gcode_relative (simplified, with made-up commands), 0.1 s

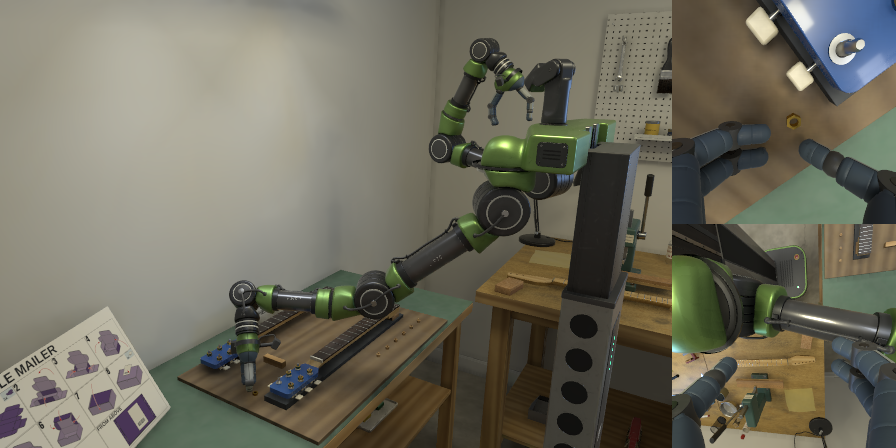R 222 -273 1548, -17 4 -98, 99 0 -17, 90, tips 0 -54 146, 12 53 147, -12 53 147. L 588 567 889, -4 5 -100, -71 70 7, 24, tips 0 21 129, 12 -20 130, -12 -20 130. Base. Camera -280 1441 1672, 54 -79 -27, -82 -57 1

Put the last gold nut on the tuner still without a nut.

T1 G91 G1 X0.0 Y0.0 Z0.0 A0.0 B0.0 C0.0 S90.1
T2 G91 G1 X-1.0 Y0.3 Z-0.2 A0.0 B0.0 C0.0 S23.6
